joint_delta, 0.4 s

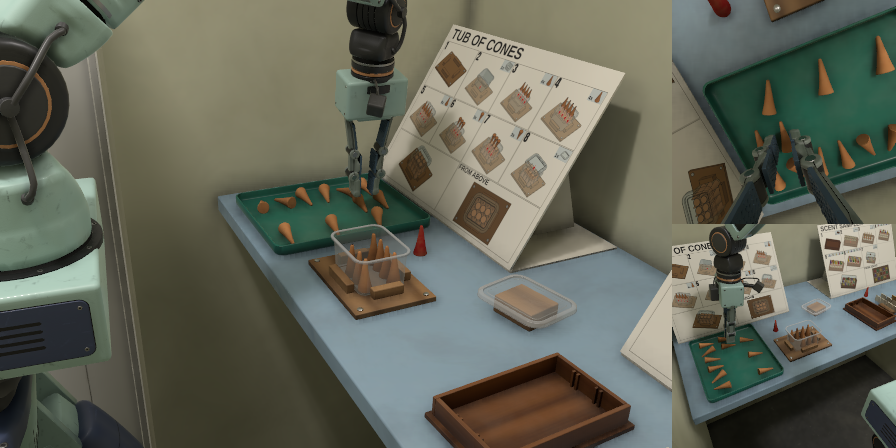R joints -20 48 19 87 -11 43 -50, 503 341 55, 0 14 -99, -100 0 0, 18. Torso joints 346. Camera 128 -667 476, 28 86 -42, 95 -31 0

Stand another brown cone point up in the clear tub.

R499523494505494473499500
